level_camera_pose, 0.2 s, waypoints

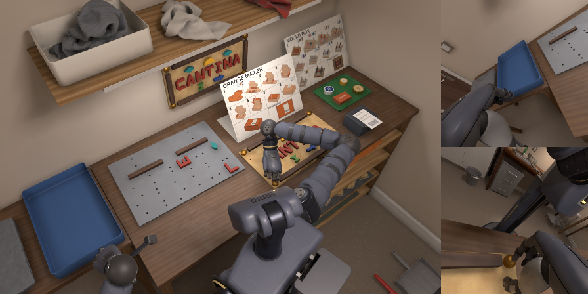R 201 1206 845, 2 100 -3, 12 -3 -99, 18, tips 14 22 124, 15 67 123, 6 44 74, -10 40 66, -22 40 59. L -325 995 379, 0 100 0, 74 0 -67, 96, tips 15 12 123, 21 -106 124, 4 -106 125, -13 -107 122, -28 -104 102. Base. Camera 1246, -2 76 65, 100 3 0
R550801461502600497512497401018t500500500i500500500m500500500r500500500l500500500 L419749345500600500574500433096t500500500i500500500m500500500r500500500l500500500 B500500500

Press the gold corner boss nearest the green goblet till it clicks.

R550803463501600500511500401012t501509498i500499501m500500498r500500498l500500499 L419748346500600500574500433096
